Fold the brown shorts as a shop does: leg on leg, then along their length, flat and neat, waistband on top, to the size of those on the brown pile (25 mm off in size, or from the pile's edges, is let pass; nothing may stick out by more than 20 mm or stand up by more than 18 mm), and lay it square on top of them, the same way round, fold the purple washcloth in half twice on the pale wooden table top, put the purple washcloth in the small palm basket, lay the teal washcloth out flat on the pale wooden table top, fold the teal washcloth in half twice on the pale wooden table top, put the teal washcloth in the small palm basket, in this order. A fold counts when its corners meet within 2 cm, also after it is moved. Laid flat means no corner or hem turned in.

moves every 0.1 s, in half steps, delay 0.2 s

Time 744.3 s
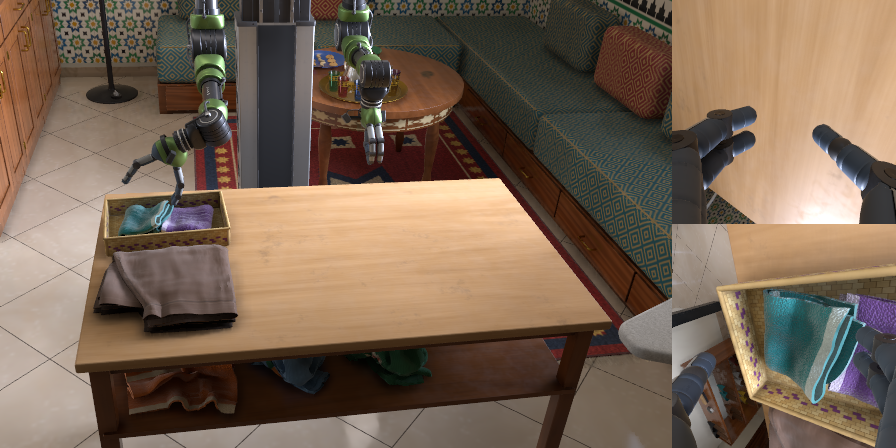C531 R387733666455588487587547517118t500432645i512567646m488567647e414668758 L534725709509587451484550585047t500533646i512469647m488468647e517669806

R460498494502508490500
R459500493502508490500
R459502493502508490500
R459508496502508490500
R462510495502508490500
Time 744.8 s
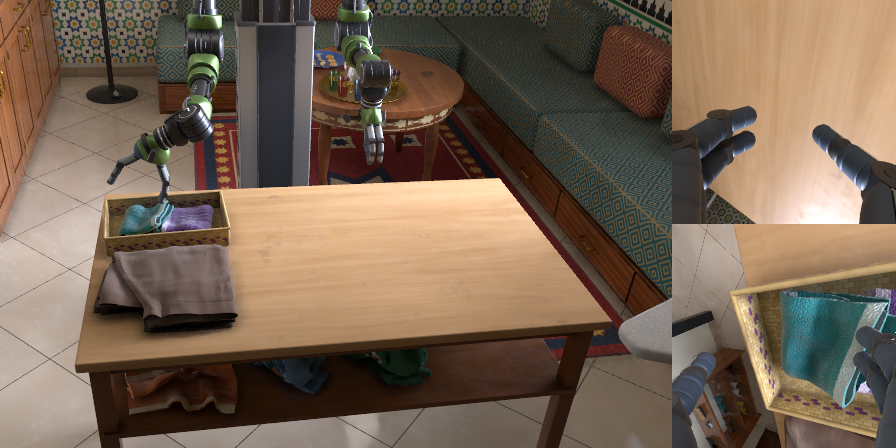C531 R379733664461591490591540513118t500432645i512567646m488567647e412668756 L534725709509587451484550585047t500533646i512469647m488468647e517669806

R463514496502506490500
R468516497502506490500
R471520499503506492500
R476520500503506492500
R481522499503506492500
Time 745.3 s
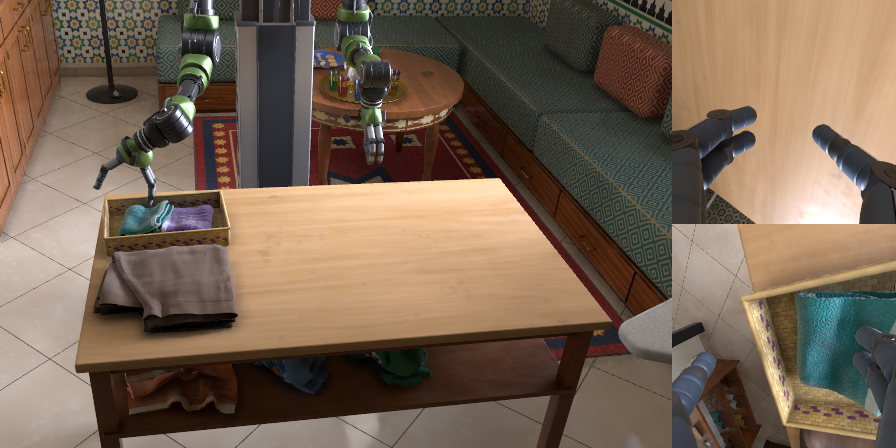C531 R370735663469595495595531509118t500432645i512567646m488567647e410667751 L534725709509587451484550585047t500533646i512469647m488468647e517669806

R484522501501506491500
R488522499
R492522501501504496500
R496520502
R499518502501502498500
